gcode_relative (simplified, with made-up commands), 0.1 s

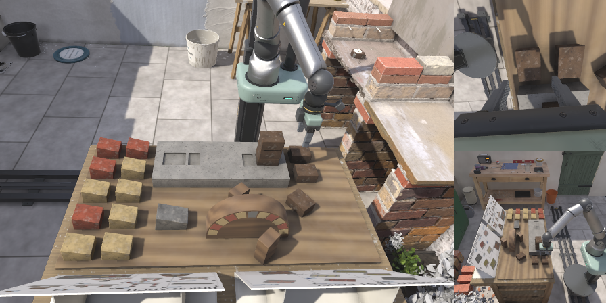R 523 75 126, 0 -1 -100, 100 1 0, 72. Base. Camera 1343 -287 858, -71 8 -70, 5 100 7

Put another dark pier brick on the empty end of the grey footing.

G91 G1 X-1.4 Y2.3 Z-12.8
